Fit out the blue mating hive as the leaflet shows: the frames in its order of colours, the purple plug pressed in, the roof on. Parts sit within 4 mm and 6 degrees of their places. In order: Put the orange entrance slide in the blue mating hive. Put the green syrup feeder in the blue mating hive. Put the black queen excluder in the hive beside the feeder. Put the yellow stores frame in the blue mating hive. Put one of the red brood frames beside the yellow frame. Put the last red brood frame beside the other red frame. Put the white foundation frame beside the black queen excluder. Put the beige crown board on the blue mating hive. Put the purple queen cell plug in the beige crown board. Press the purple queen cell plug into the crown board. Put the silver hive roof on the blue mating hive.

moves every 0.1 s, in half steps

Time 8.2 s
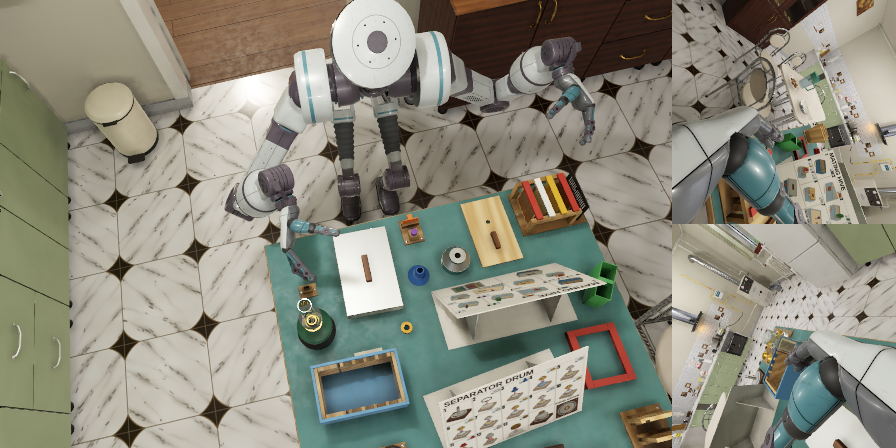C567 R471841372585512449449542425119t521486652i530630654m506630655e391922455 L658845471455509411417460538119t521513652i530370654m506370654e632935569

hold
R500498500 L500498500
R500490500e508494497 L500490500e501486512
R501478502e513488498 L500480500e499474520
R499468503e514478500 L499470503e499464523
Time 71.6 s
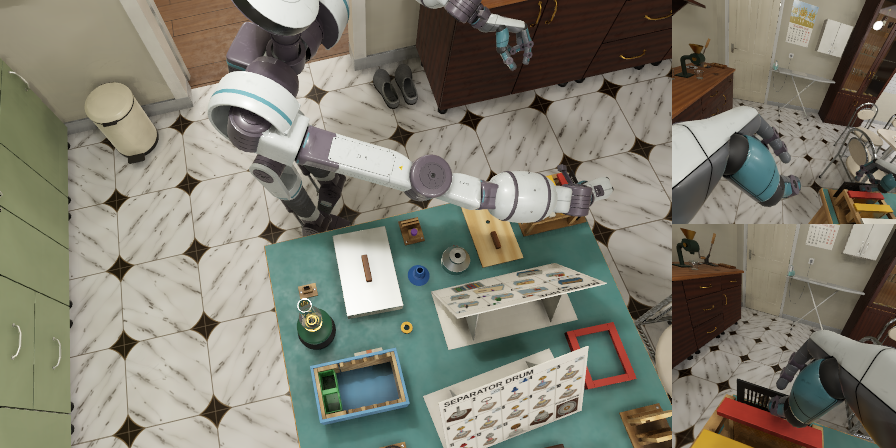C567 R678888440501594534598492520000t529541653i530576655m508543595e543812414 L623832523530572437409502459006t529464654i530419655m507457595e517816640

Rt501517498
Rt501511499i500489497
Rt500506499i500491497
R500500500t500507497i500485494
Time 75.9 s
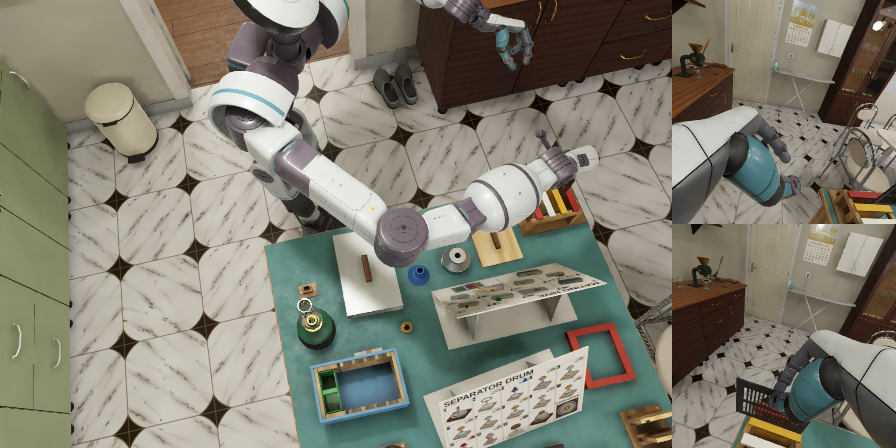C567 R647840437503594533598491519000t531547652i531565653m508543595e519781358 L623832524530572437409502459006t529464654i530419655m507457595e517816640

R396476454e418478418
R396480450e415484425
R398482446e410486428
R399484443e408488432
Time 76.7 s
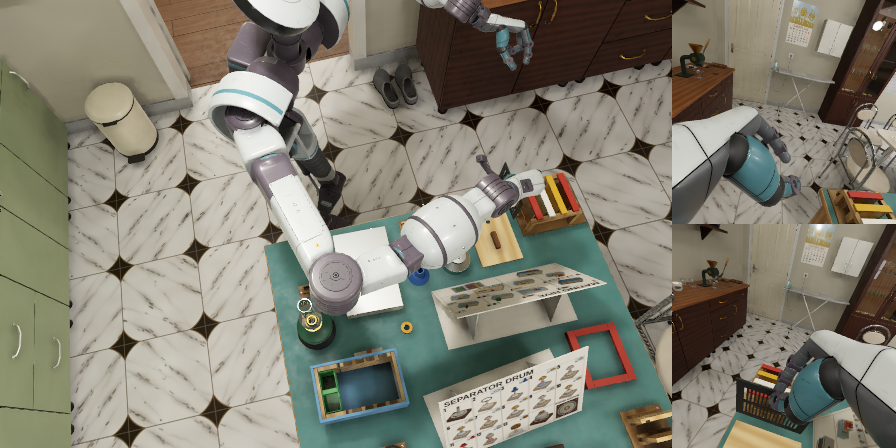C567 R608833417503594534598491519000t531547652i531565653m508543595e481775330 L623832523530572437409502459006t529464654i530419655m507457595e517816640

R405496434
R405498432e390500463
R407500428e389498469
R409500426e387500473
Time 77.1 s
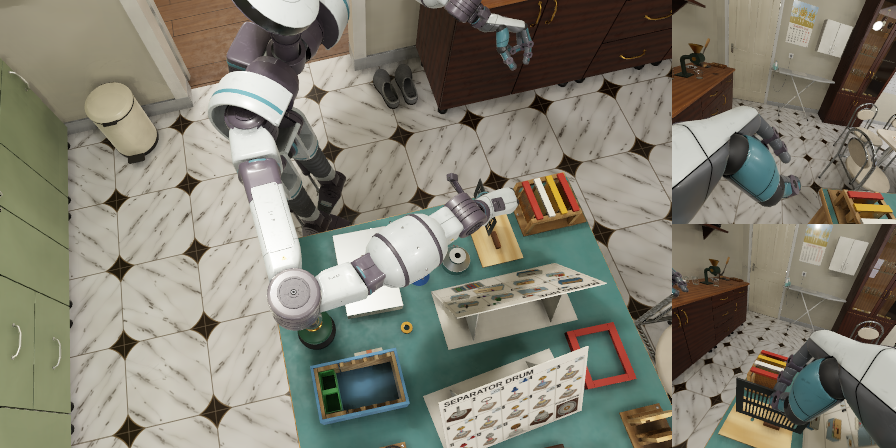C567 R587832402502594533598491518000t531547652i531565653m508543595e459775322 L623832523530571437409503459006t529464654i530419655m507457595e517816640

R409504426e386504478
R409504426
R412502424
R411508423499500503500
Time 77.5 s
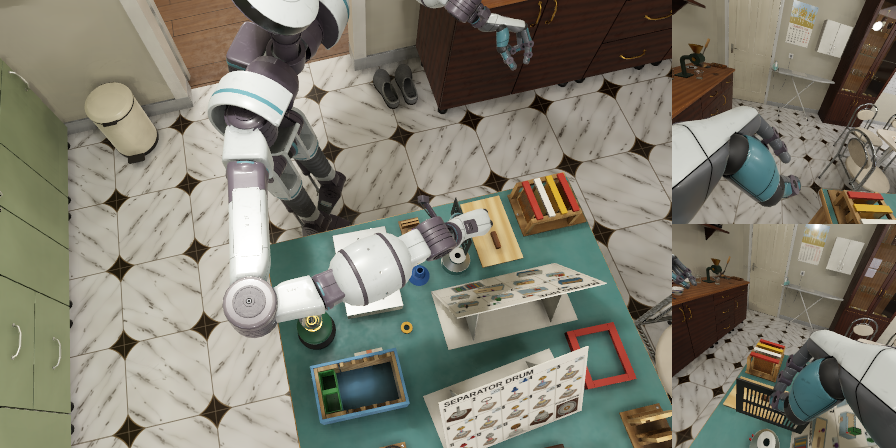C567 R568833388502594533598491518000t531547652i531565653m508543595e435776319 L623832523530572437409502459006t529464654i530419655m507457595e517816640

R413508421
R414506420
R416508419
R416510419
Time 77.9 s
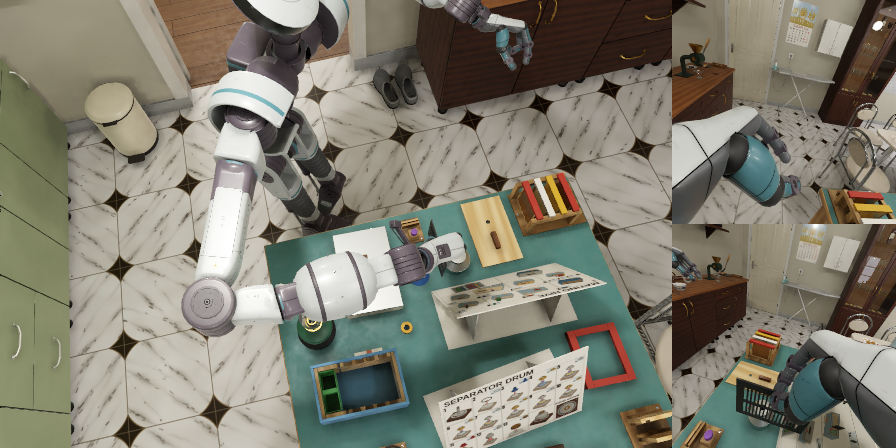C567 R551835372502594533598492518000t531547652i531565653m508543595e413777321 L623832524530572437409502459006t529464654i530419655m507457595e517816640

R417510416
R417512416
R419512417498502501500
R423512415e422500524
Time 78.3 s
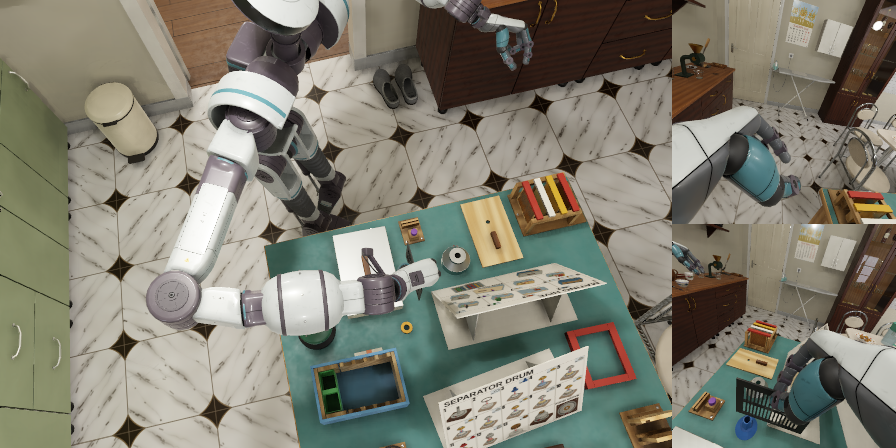C567 R534837356502594533598492518000t531547652i531565653m508543595e394776325 L623832523530572437409502459006t529464654i530419655m507457595e517816640

R423512415e432500524
R424516414e435504525
R428508411
R425520411
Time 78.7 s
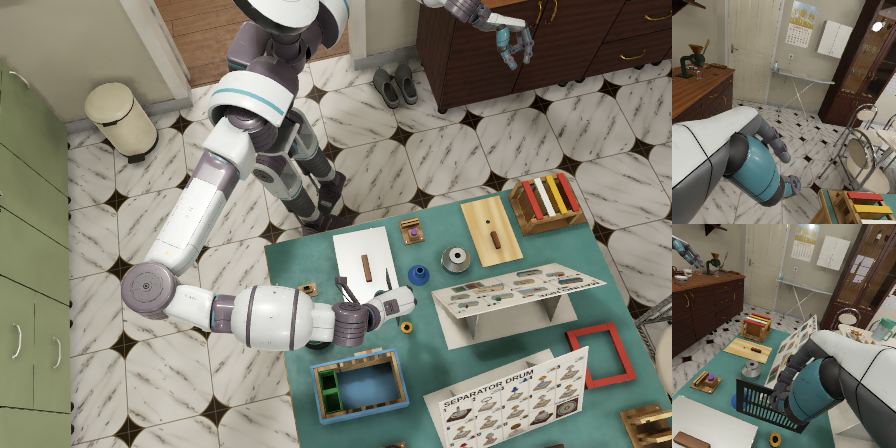C567 R518840338502594533598492517000t531547652i531565653m508543595e380776331 L623832524530572437409502459006t529464654i530419655m507457595e517816640

R429518410
R431516409
R433520408
R436520406e482508510
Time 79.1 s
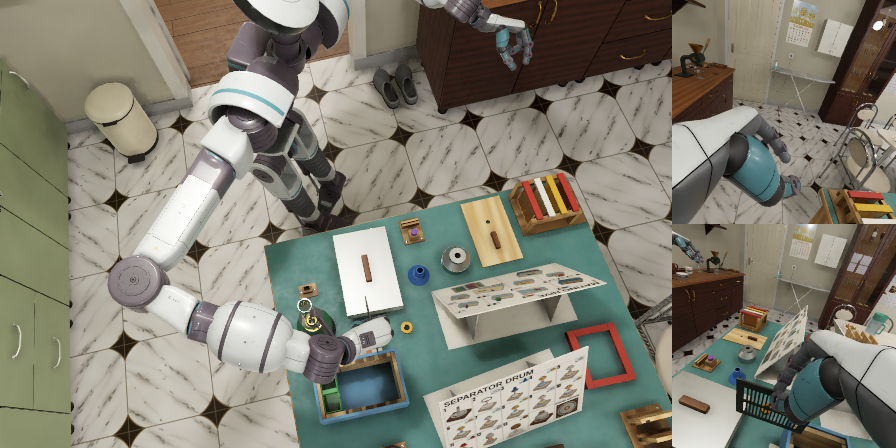C567 R503843320502594533598492518000t531547652i531565653m508543595e373776334 L623832524530572437409502459006t529464654i530419655m507457595e517816640

R439522403
R443522401
R448524402
R456524404
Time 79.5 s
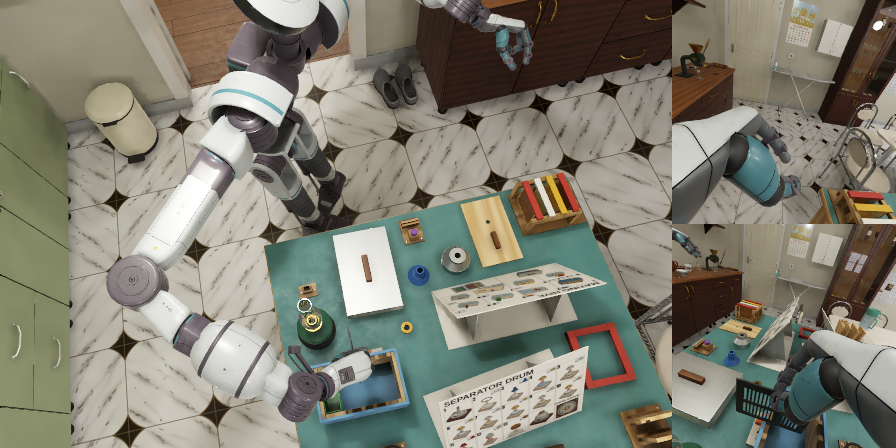C567 R491848300502594533598492518000t531547652i531565653m508543595e372777335 L623832523530572437409502459006t529464654i530419655m507457595e517816640

R466522414
R473520429
R481514447
R488508465
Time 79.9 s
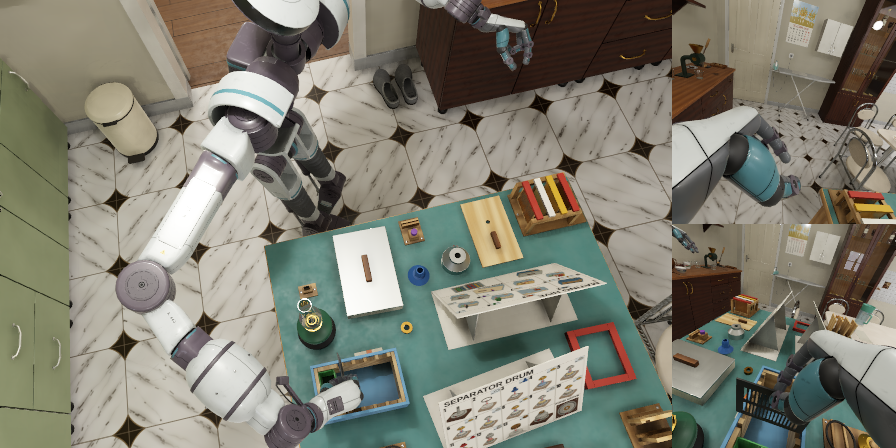C567 R485851287502594534598492518000t531547652i531565653m508543595e377777332 L623832523530572437409502459006t529464654i530419655m507457595e517816640

R495504482
hold
R500500500498502501500
hold
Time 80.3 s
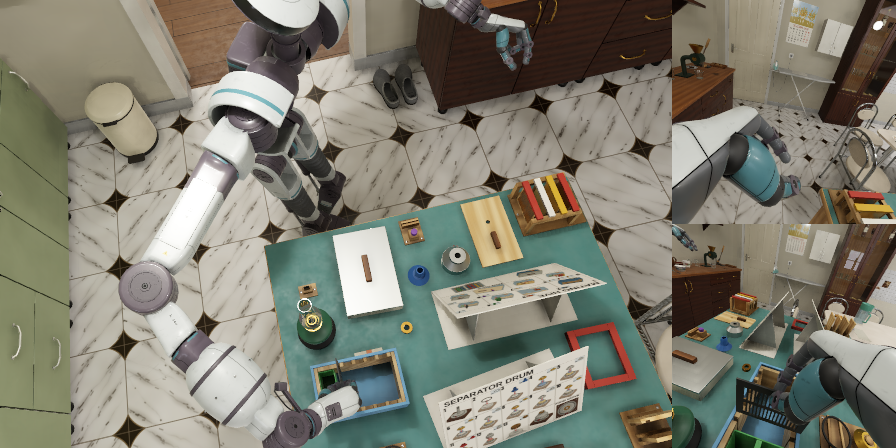C567 R484852283501594533598493517000t531547652i531565653m508543595e378777331 L623832524530572437409502459006t529464654i530419655m507457595e517816640

hold
R496506508493500500500
R493512514488502501500
R494516516488502501500
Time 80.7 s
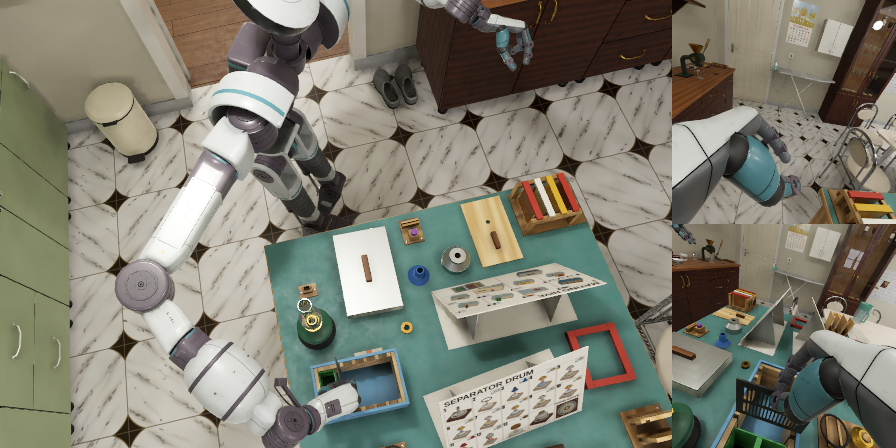C567 R484853284501595530598493517000t531547652i531565653m508543595e375777333 L623832523530572437409502459006t529464654i530419655m507457595e517816640

R495516511
R499518506497500499500e493506504
R500516500
R500512500
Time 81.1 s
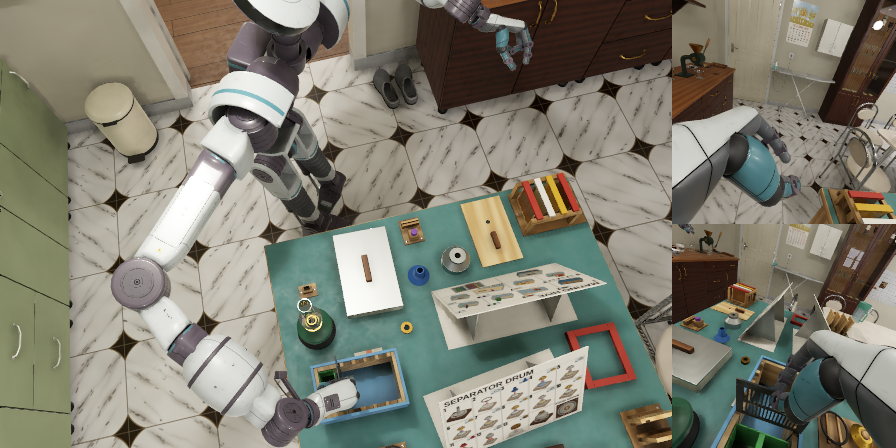C567 R483857286501597526598494517000t531547652i531565653m508543595e374778334 L623833524530572437409502459006t529464654i530419655m507457595e517816640

R501504502
R499504506
R499504506
R498504501502500499500
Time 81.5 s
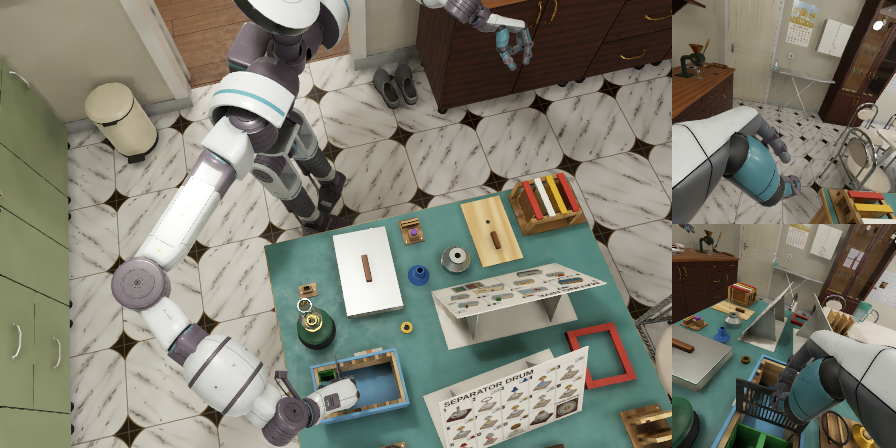C567 R483858286501597526598494517000t531547652i531565653m508543595e374778334 L623832524530572437409502459006t529464654i530419655m507457595e517816640

R501504497504500499500
R503504493506500501500
R503506493506500501500
R501510494504500502500
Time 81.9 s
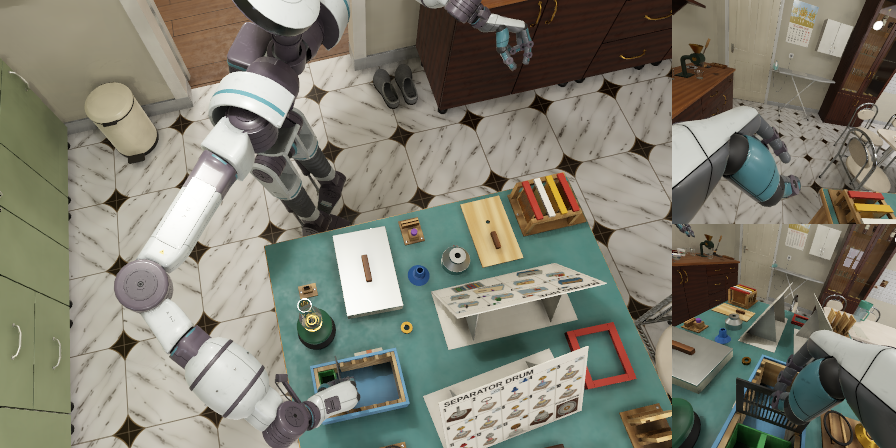C567 R483859286501596528598494517000t531547652i531565653m508543595e376778333 L623832523530572437409502459006t529464654i530419655m507457595e517816640

R500514493504500502500
R501516494504500502500
R501518494503500501500
hold
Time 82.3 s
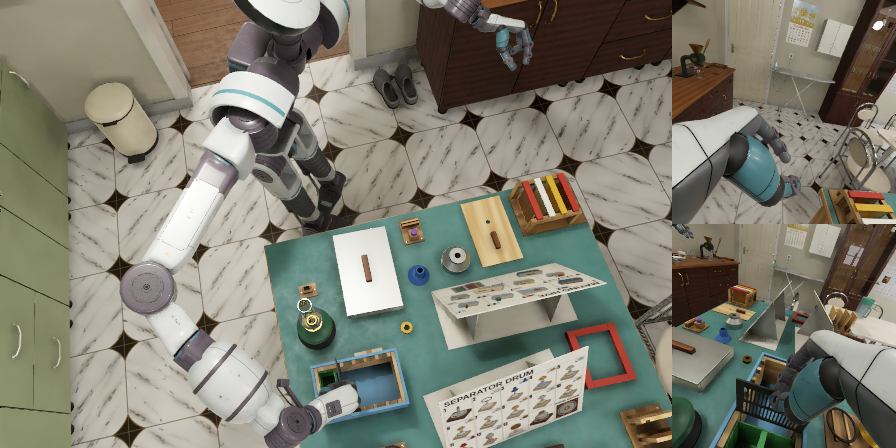C567 R483862284500595531598494516000t531547652i531565653m508543595e378778331 L623832524530572437409502459006t529464654i530419655m507457595e517816640

hold
R500500500
hold
hold
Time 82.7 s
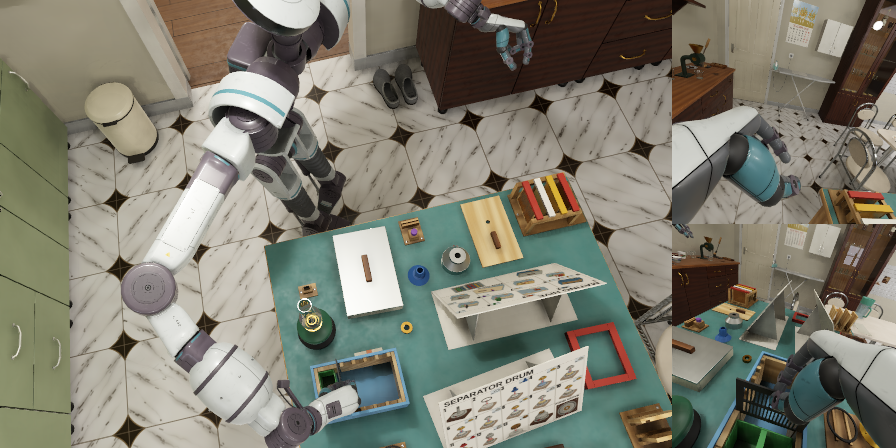C567 R483863284500595531598494516000t531547652i531565653m508543595e379778331 L623832524530572437409502459006t529464654i530419655m507457595e517816640

hold
hold
R500502500
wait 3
R500508500
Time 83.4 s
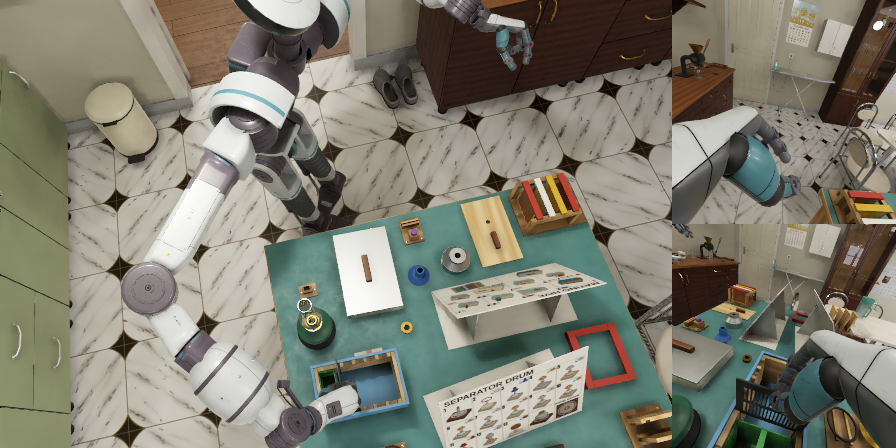C567 R483863284500595531598494516000t531547652i531565653m508543595e379778331 L623832524530572437409502459006t529464654i530419655m507457595e517816640

R499520498
R499534498
R500544500502500499500
R500550500
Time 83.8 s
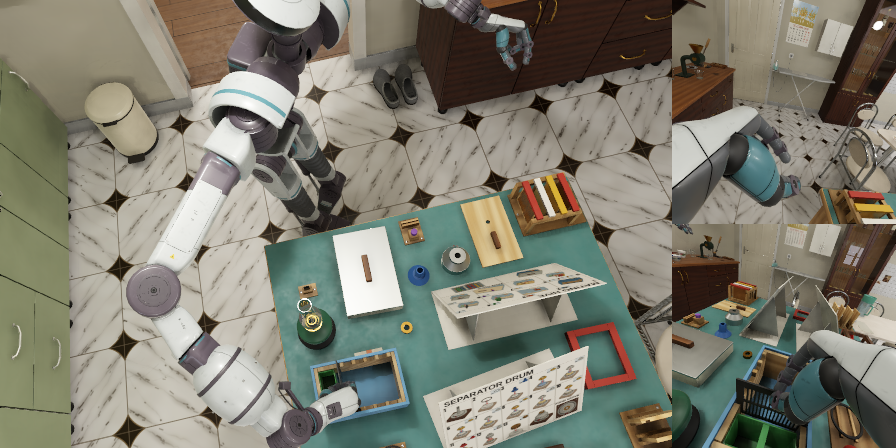C567 R483869284501595532598494516000t531547652i531565653m508543595e381778330 L623832524530572437409502459006t529464654i530419655m507457595e517816640

R500550500
R500548500
R500544500
R501536502
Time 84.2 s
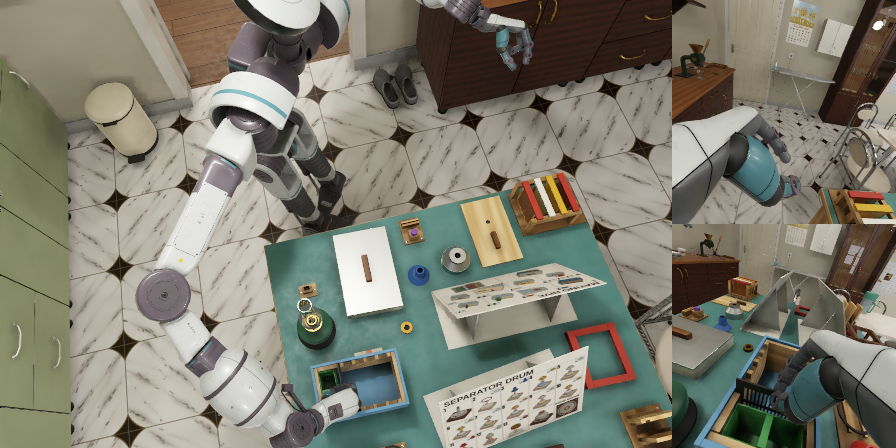C567 R483880284501595532598494517000t531547652i531565653m508543595e385779328 L623832524530572437409502459006t529464654i530419655m507457595e517816640

R500528500
R500522500
R500518500
R498512501
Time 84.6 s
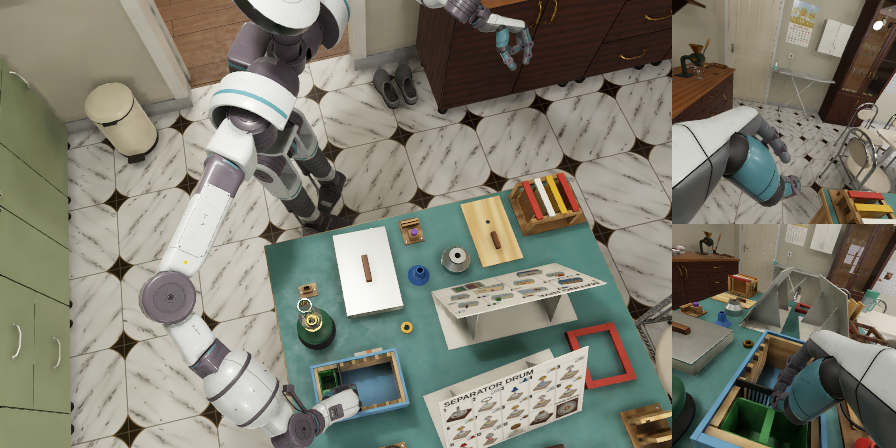C567 R483884284501595532598494517000t531547652i531565653m508543595e388779327 L623832524530572437409502459006t529464654i530419655m507457595e517816640

hold
R500500500
hold
hold
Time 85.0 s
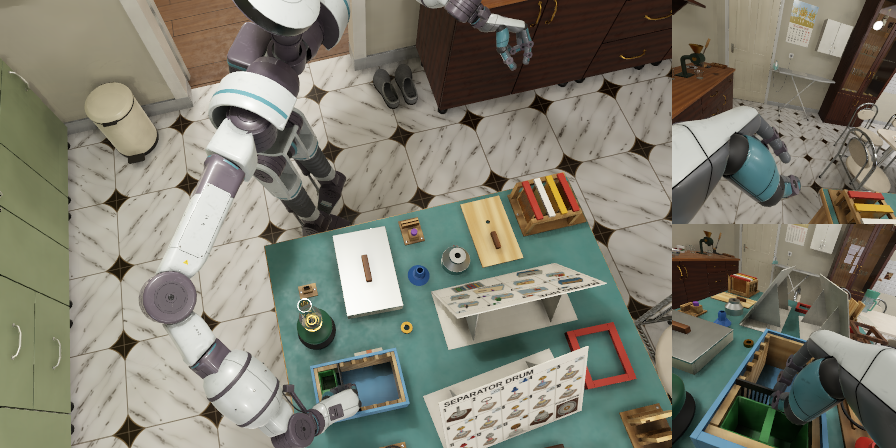C567 R483884284501595532598494517000t531547652i531565653m508543595e388780327 L623832524530572437409502459006t529464654i530419655m507457595e517816640

R500500500501500502500t504489500i500508501
Rt506486499
Rt508486498i499509500
Rt501493500i500510500
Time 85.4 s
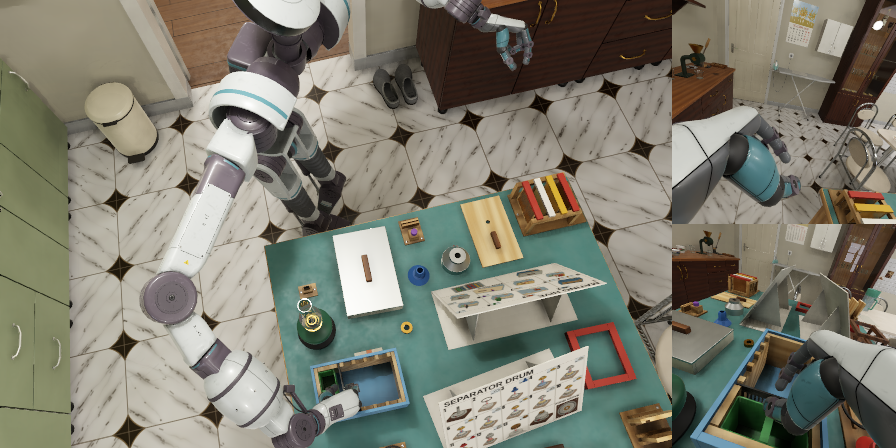C567 R483884284500595533598494516001t537536651i531572653m508543595e389780327 L623832523530572437409502459006t529464654i530419655m507457595e517816640

Rt495501502i500508501
Rt493504503i500505502
Rt495504502i499501501
Rt497502501
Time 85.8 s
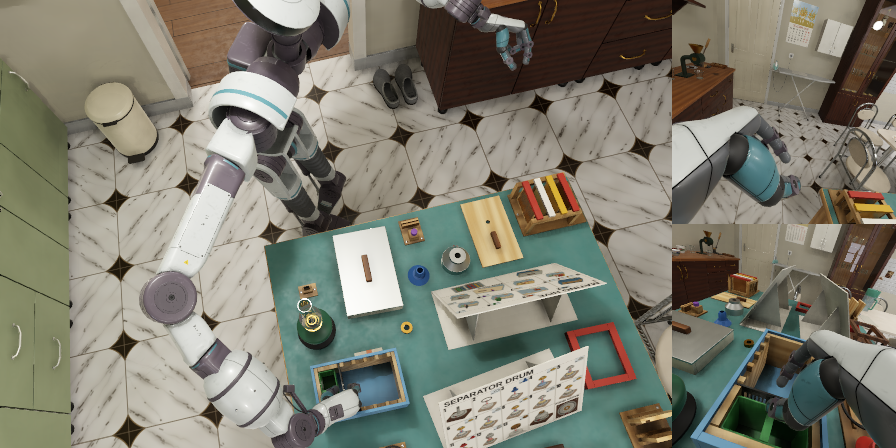C567 R483884284500595533598494516004t531537653i530579654m508543595e388780327 L623832524530572437409502459006t529464654i530419655m507457595e517816640

Rt496502501
Rt494502501
Rt493501500
hold
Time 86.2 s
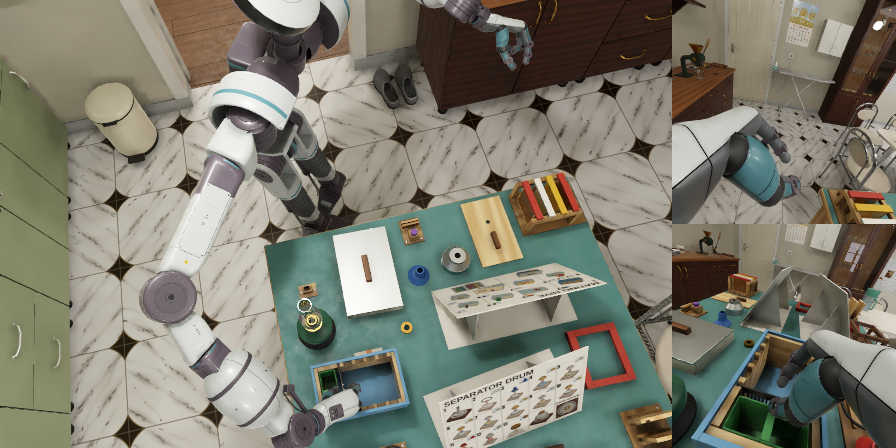C567 R483884285500595533598494516001t528539654i530579654m508543595e388779327 L623832524530572437409502459006t529464654i530419655m507457595e517816640

Rt497497499
Rt502495499
R500500500t502494500
R500488500
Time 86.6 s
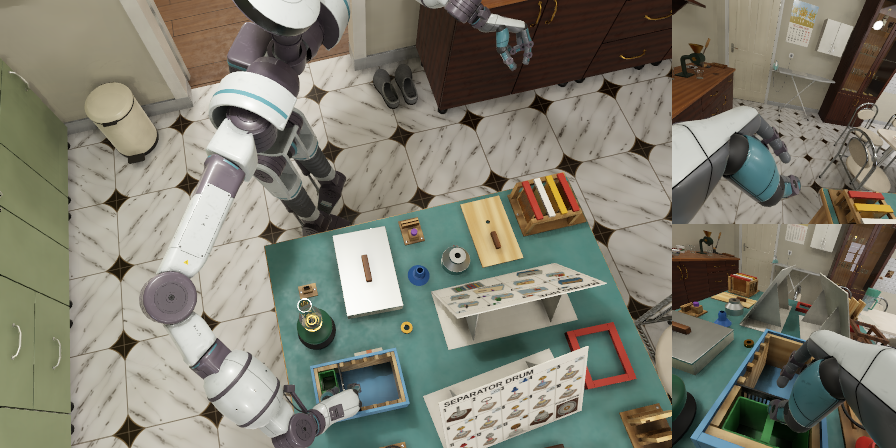C567 R483884284500595533598494516006t528535653i530579654m508543595e388779327 L623832523530572437409502459006t529464654i530419655m507457595e517816640

R500468500t502497501
R502448503t501502501
R510432508t501503500
R523422520t500503500
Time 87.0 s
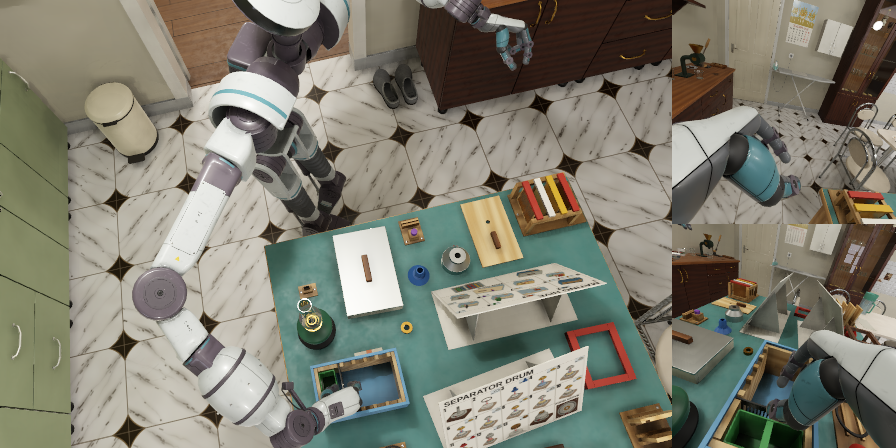C567 R484875285500595532598494516005t530535654i530579654m508543595e384778329 L623832523530572437409502459006t529464654i530419655m507457595e517816640

R542418534t500502500e475502510
R559424547e487500506
R571432555502498499500e500498500
R574454566
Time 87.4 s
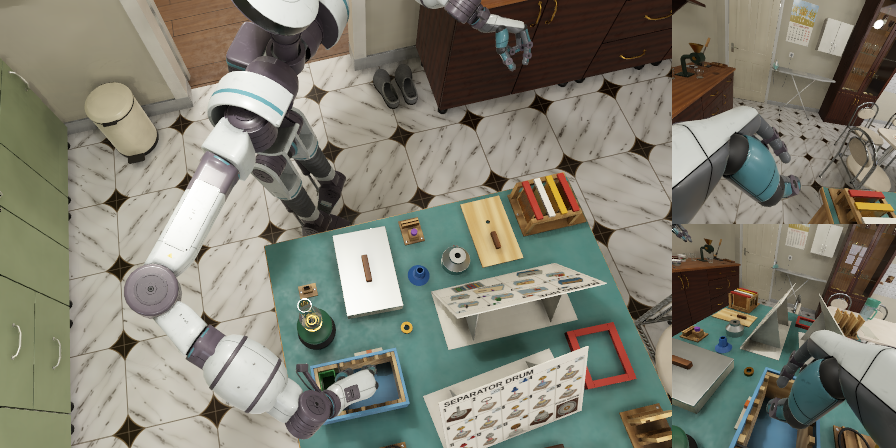C567 R496858295500595532598495517004t530537654i530579654m508543595e381778330 L623833524530572437409502459006t529464654i530419655m507457595e517816640

R584450566
R583464569
R584468571
R586472572
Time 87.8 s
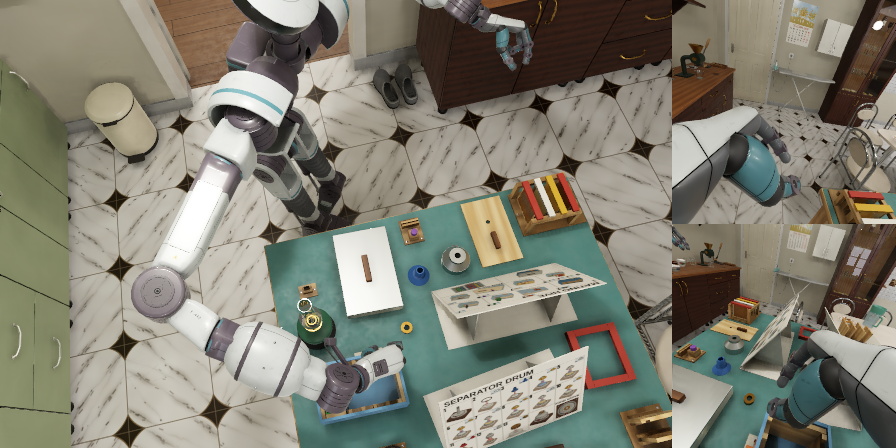C567 R511851307500595533598494517004t530537654i530579654m508543595e386777328 L623832523530572437409502459006t529464654i530419655m507457595e517816640

R586476572500498500500
R587478571
R587480571
R587482571502500499500
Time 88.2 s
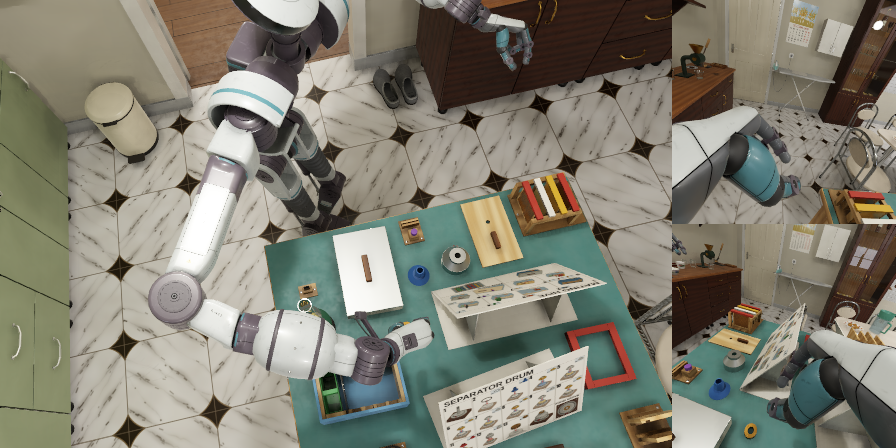C567 R531846323499595532598495518004t530537654i530579654m508543595e396777324 L623832523530572437409502459006t529464654i530419655m507457595e517816640

R587486571
R587488571
R588490573
R588492573500500500500e579494488
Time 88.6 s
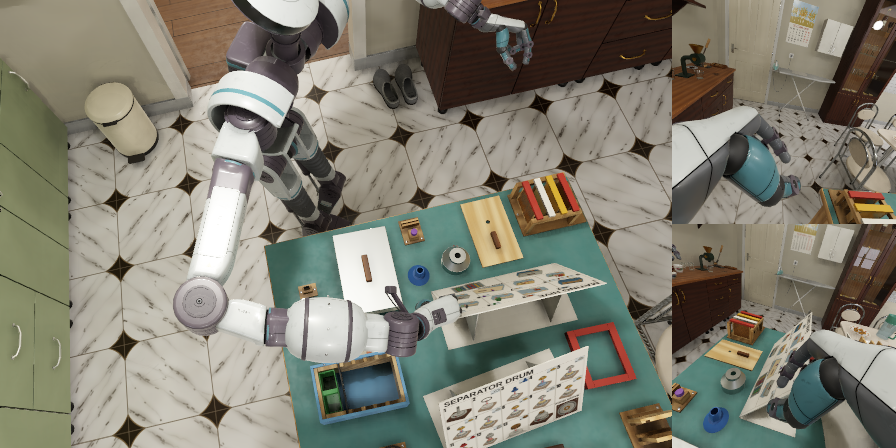C567 R549844338499594533598495518004t530537654i530579654m508543595e410777321 L623832523530572437409503459006t529464654i530419655m507457595e517816640

R588492573e583490490
R587492571e585490493
R587496574502500499500e587494496
R588498573e589494500
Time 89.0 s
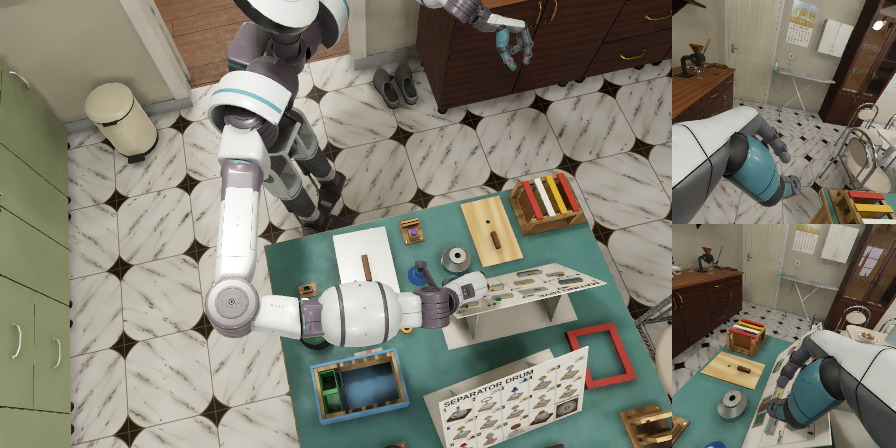C567 R565843351498594533598496518004t530537654i530579654m508543595e428775319 L623832524530572437409503459006t529464654i530419655m507457595e517816640

R587500571e594494504
R588502573e597494507
R588504573499498498500e597496511
R588506573e598496516
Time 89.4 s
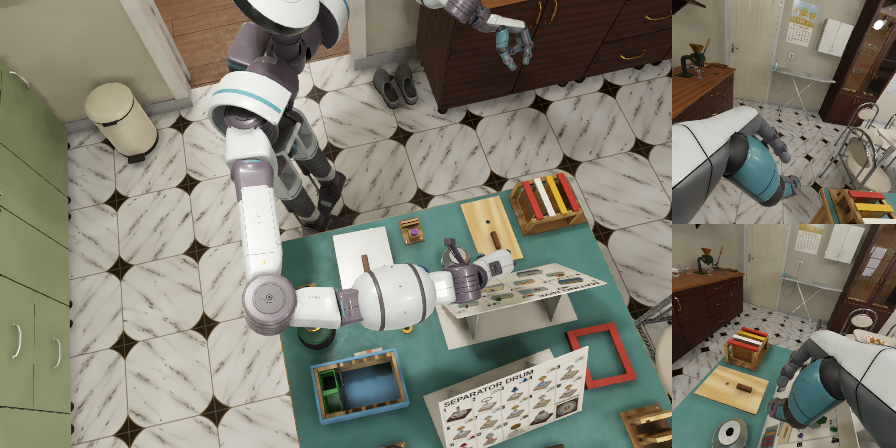C567 R585843367498594533598496519004t530537654i530579654m508543595e448774320 L623832524530572437409502459006t529464654i530419655m507457595e517816640

R588504573e598494520
R587508571e599496525
R587512571500500500500e598500530
R587510571e598500535
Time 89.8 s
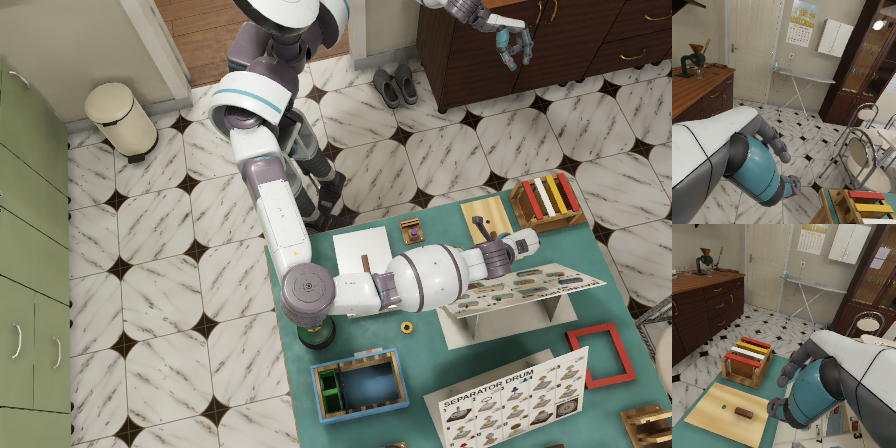C567 R601844380497594533598496520004t530537654i530579654m508543595e468774325 L623832524530572437409502459006t529464654i530419655m507457595e517816640

R587514571e597500540
R587520571e597506543
R589518570e594506550
R587522571e594512552
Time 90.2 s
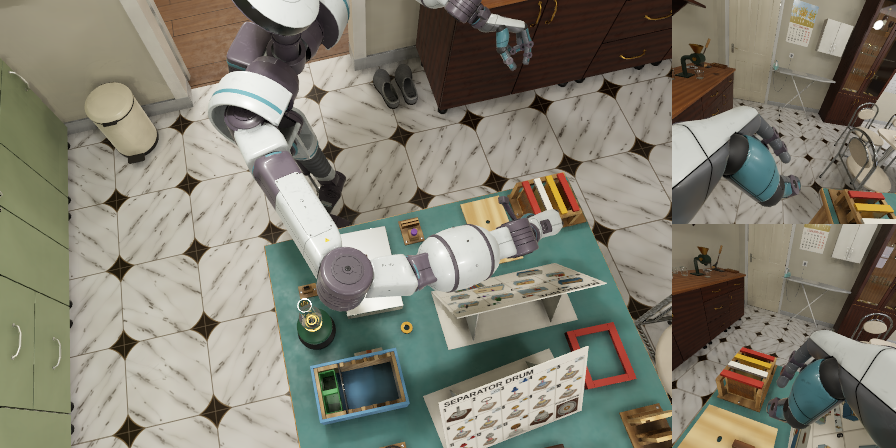C567 R619848395497594534598496520004t530537654i530579654m508543595e489775334 L623832524530572437409502459006t529464654i530419655m507457595e517816640

R586524570e591514559
R585530568500500500500e589520563
R585532568e585524568
R584540566e583530572
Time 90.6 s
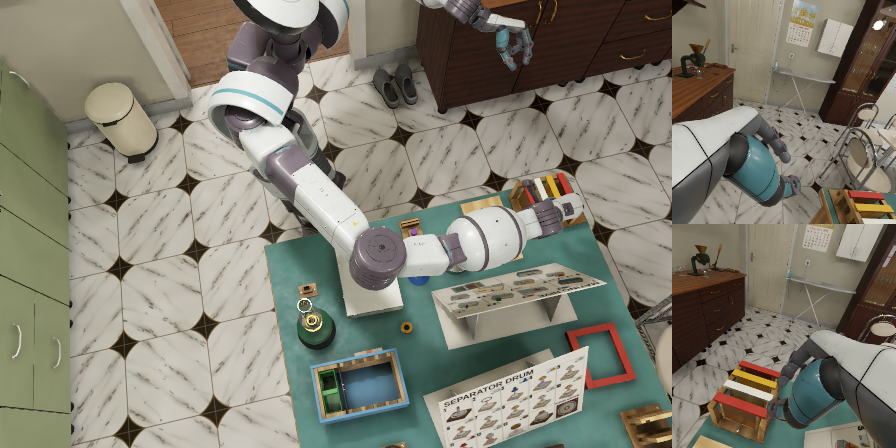C567 R639854411496594534598497520004t530537654i530579654m508543595e507779346 L623832524530572437409502459006t529464654i530419655m507457595e517816640

R581550566499500498500e578536575
R577552559e572542577
R568560553e561546575
R551560540e547546565
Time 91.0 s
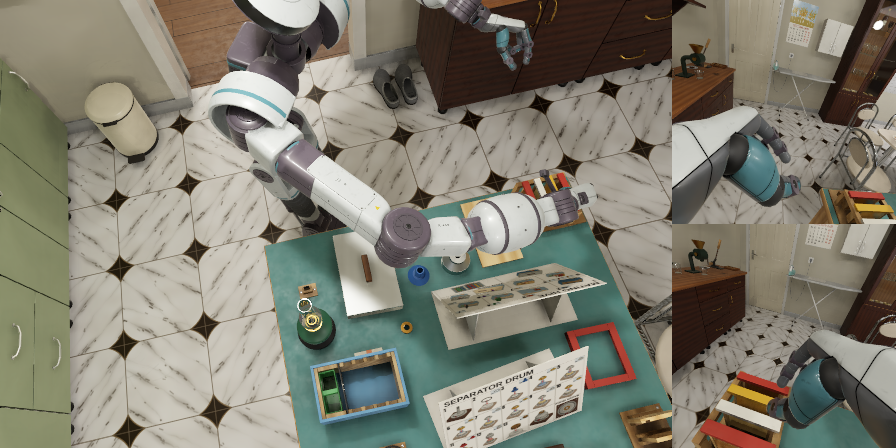C567 R654864423496594534598497521004t530537654i530579654m508543595e522787362 L623832524530572437409502459006t529464654i530419655m507457595e517816640

R536554529499500498500e533540552
R523542516e522530536
R514528510
R507514503
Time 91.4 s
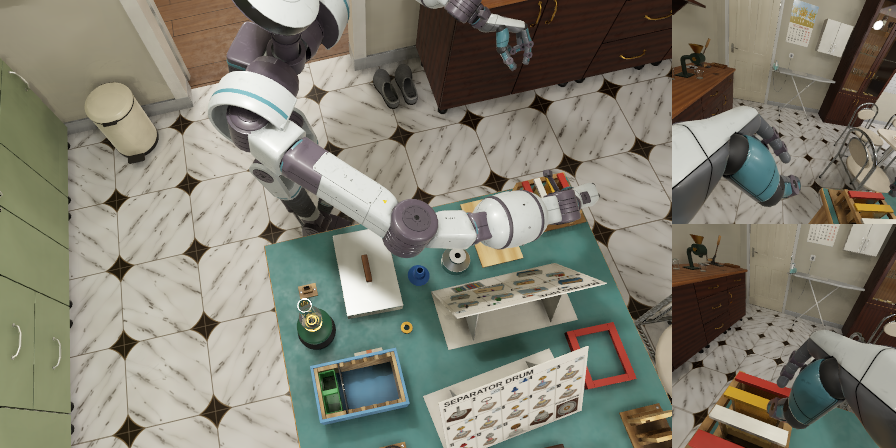C567 R658872426496594534598497521004t530537654i530579654m508543595e528794371 L623832524530572437409502459006t529464654i530419655m507457595e517816640

hold
hold
hold
R500510507
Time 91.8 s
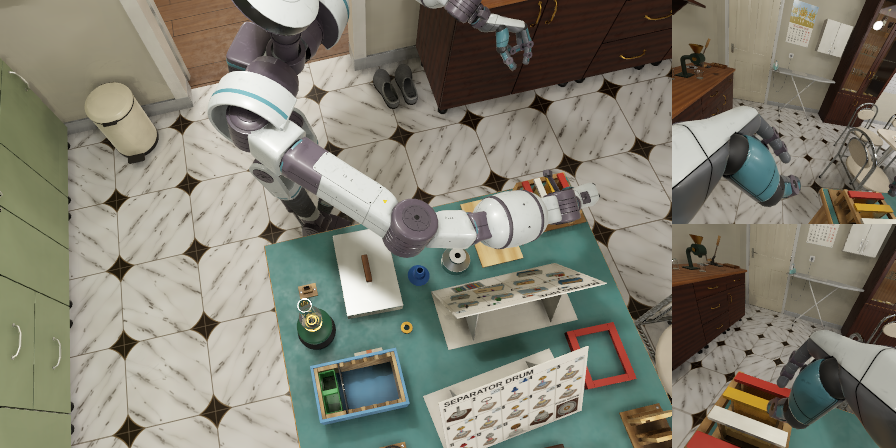C567 R658872426497594534598496521004t530537654i530579654m508543595e528794371 L623832524530572437409502459006t529464654i530419655m507457595e517816640

R498520516
R496534527
R496542534499500498500
R496548537
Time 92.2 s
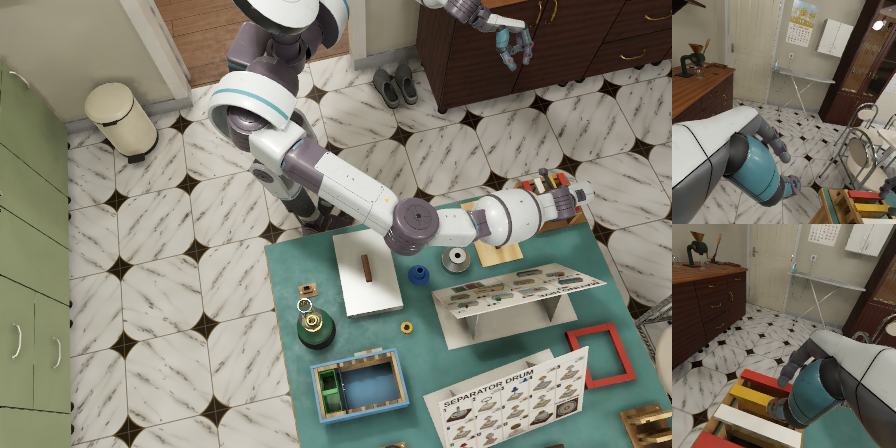C567 R658878431497594534598496521004t530537654i530579654m508543595e529797373 L623832523530572437409502459006t529464654i530419655m507457595e517816640

R495548532
R499542520e507516517
R503534508
R506526501
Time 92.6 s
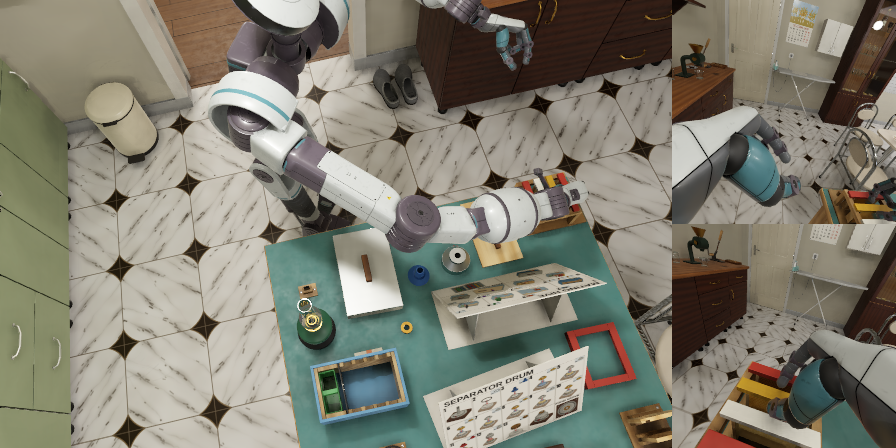C567 R658887436497594533598495521003t530537654i530579654m508543595e530801377 L623832524530572437409502459006t529464654i530419655m507457595e517816640

R506520501
R506512501i500500501
R503504501t499500500
Rt499501499i499501501
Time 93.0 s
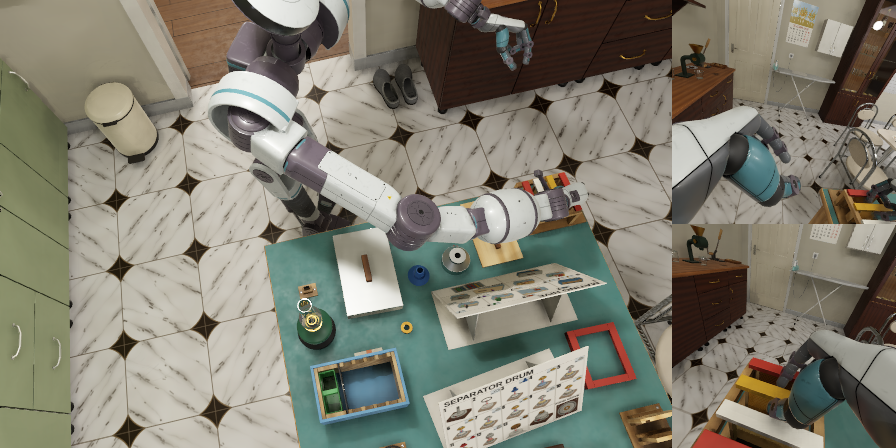C567 R659889436497594534598495521003t530537654i530579655m508543595e531804379 L623832524530572437409502459006t529464654i530419655m507457595e517816640

hold
hold
Rt502507500i501491500
Rt502511500
Rt503512500
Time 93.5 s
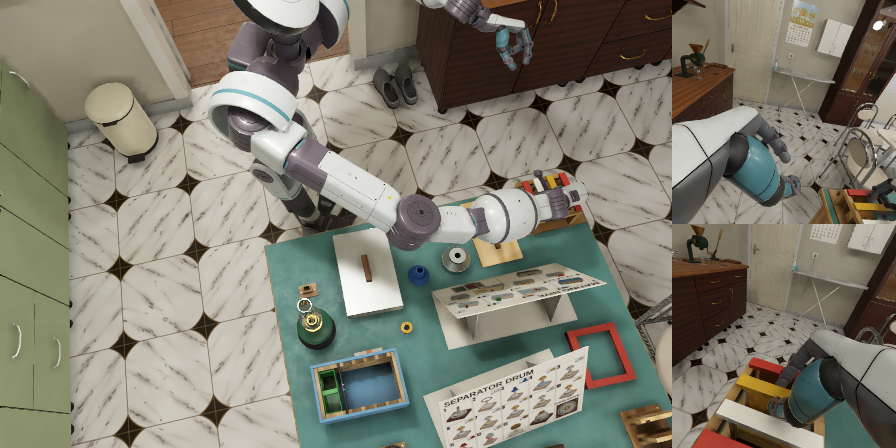C567 R659889436497594533598495521000t530539654i530576656m508543595e531804378 L623832523530572437409502459006t529464654i530419655m507457595e517816640

Rt503514499
Rt503515497
Rt502514495
Rt501506497
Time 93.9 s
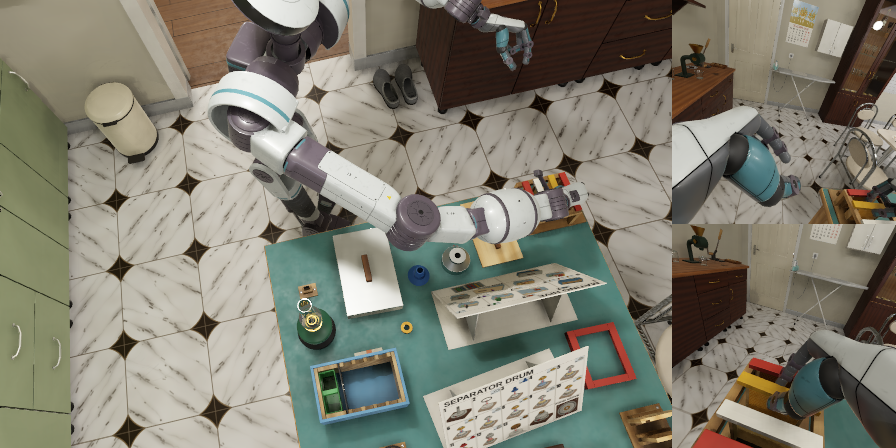C567 R658889436497594533598495521000t532544655i531579657m508543595e531804378 L623832524530572437409502459006t529464654i530419655m507457595e517816640

Rt501499498
Rt501496498
hold
Rt496504500
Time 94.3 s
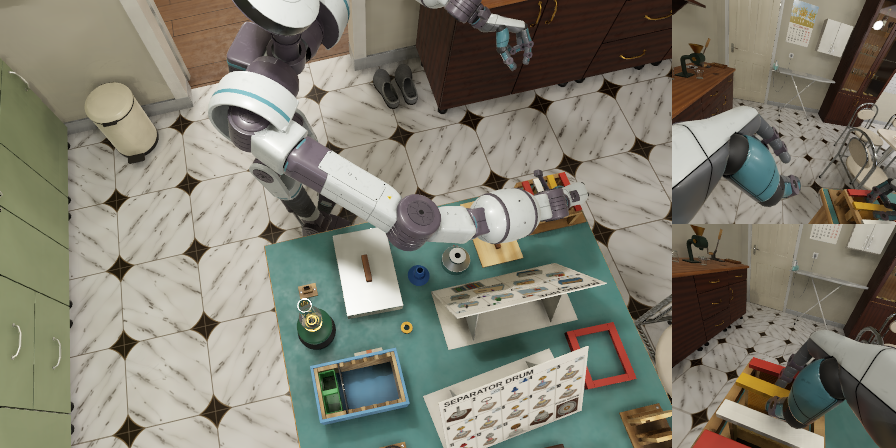C567 R659889436497594533598495521001t532537653i531574656m508543595e531804378 L623832524530572437409502459006t529464654i530419655m507457595e517816640

Rt493509500
Rt491514499
R502496499t492517498
R502488499t497517496
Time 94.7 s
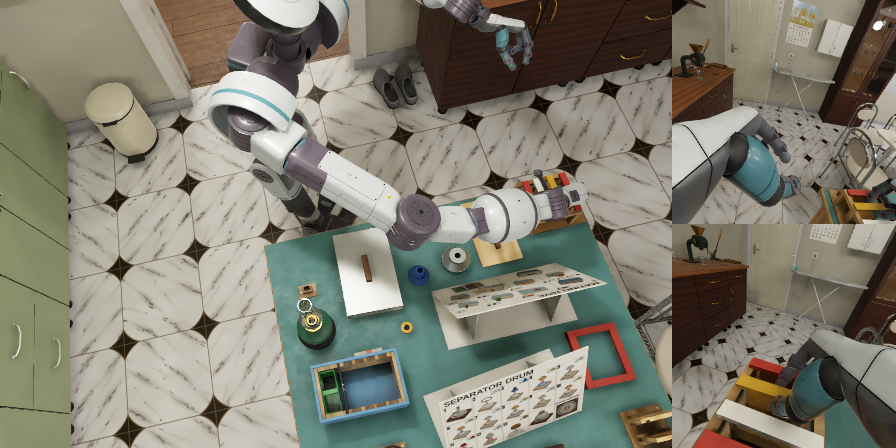C567 R658889436497594533598495521000t525542655i531577657m508543595e531803378 L623832524530572437409502459006t529464654i530419655m507457595e517816640

R500476500t503516495
R500466500
R500454500
R498442501
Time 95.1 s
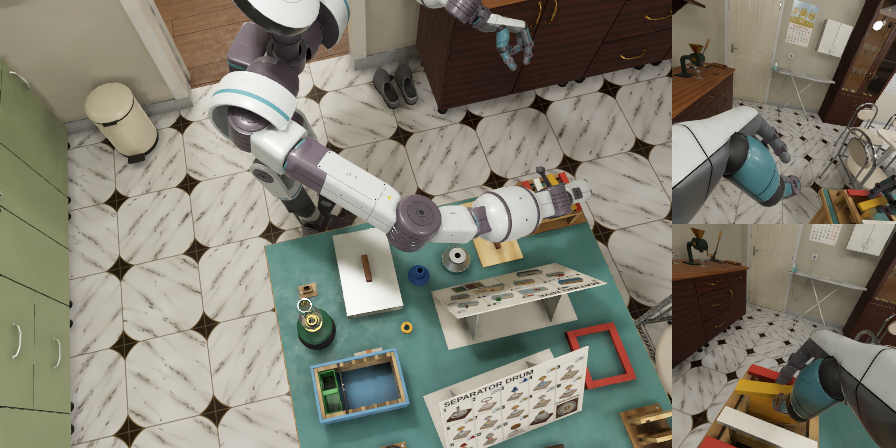C567 R659883436497594533598495521000t524546654i531581658m508543595e531800376 L623832523530572437409502459006t529464654i530419655m507457595e517816640

R498434501e500452486
R501430502e500448486
R500430500
R498440501
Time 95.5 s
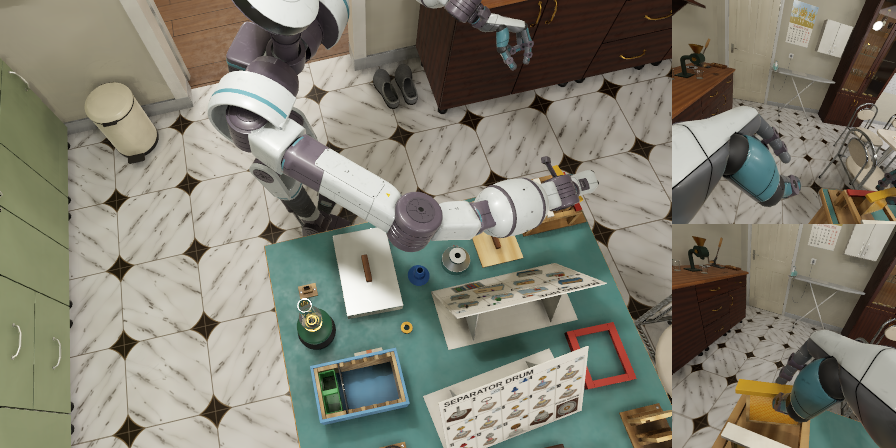C567 R659870436498594533598495521000t524546654i531581658m508543595e530790373 L623832523530572437409503459006t529464654i530419655m507457595e517816640

R500444500
R502454499
R500476500
R500490500
